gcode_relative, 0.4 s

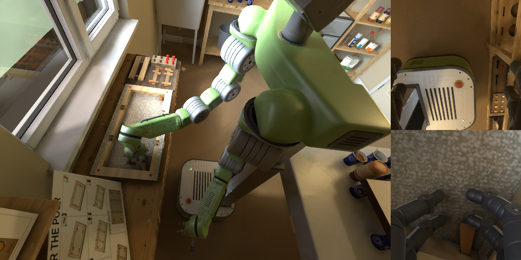R 462 70 802, 4 -8 -100, -91 -42 0, 24, tips 18 -20 146, 18 20 147, -18 21 146, -18 -21 146. L 148 349 572, 0 0 -100, 99 -11 0, 126, tips 18 74 147, 18 -74 147, -18 -74 147, -18 74 147. Base. Camera 276 436 1636, -9 -57 -82, -99 -5 14

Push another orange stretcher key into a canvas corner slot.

T1 G91 G1 X-10.7 Y8.5 Z2.4 A0.0 B0.0 C0.0 S24.7
T1 M100 (middle) 0.0 -1.0 0.0
